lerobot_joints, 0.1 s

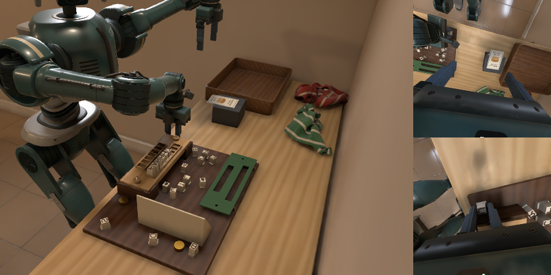R joints 92 -2 -107 99 -91 73 12, 324 87 42, 0 0 -100, 100 -2 0, 26. L joints 122 62 -87 112 -63 112 -124, 356 278 334, 0 0 -100, 0 100 0, 110. Torso joints 360. Base. Camera 781 -811 715, -29 78 -55, 92 38 6
{"right_j1.pos": 92.1, "right_j2.pos": -2.3, "right_j3.pos": -107.2, "right_j4.pos": 99.0, "right_j5.pos": -90.6, "right_j6.pos": 72.7, "right_j7.pos": 12.0, "right_grip.pos": 23, "left_j1.pos": 122.0, "left_j2.pos": 62.4, "left_j3.pos": -87.4, "left_j4.pos": 112.4, "left_j5.pos": -63.0, "left_j6.pos": 112.1, "left_j7.pos": -124.3, "left_grip.pos": 100, "t1.pos": 360.0, "forward.pos": 0.0, "left.pos": 0.0, "turn_left.pos": 0.0}

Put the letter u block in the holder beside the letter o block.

{"right_j1.pos": 91.7, "right_j2.pos": -2.4, "right_j3.pos": -107.6, "right_j4.pos": 98.8, "right_j5.pos": -91.0, "right_j6.pos": 72.4, "right_j7.pos": 12.1, "right_grip.pos": 23, "left_j1.pos": 122.0, "left_j2.pos": 62.4, "left_j3.pos": -87.4, "left_j4.pos": 112.4, "left_j5.pos": -63.0, "left_j6.pos": 112.1, "left_j7.pos": -124.3, "left_grip.pos": 100, "t1.pos": 360.1, "forward.pos": 0.0, "left.pos": 0.0, "turn_left.pos": 0.0}
